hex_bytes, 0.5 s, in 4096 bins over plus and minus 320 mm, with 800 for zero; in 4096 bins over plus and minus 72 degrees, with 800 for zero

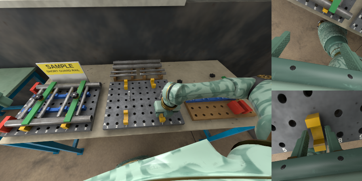R 144 477 217, -1 100 4, 100 1 7, 36. L -393 197 109, 1 100 0, 97 -1 26, 110. Base. Head -15 51. Camera 524, 0 77 63, 100 0 0

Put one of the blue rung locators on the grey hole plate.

8BDA026DA80E7FD5D0A5F800800800800800800000800800800800800
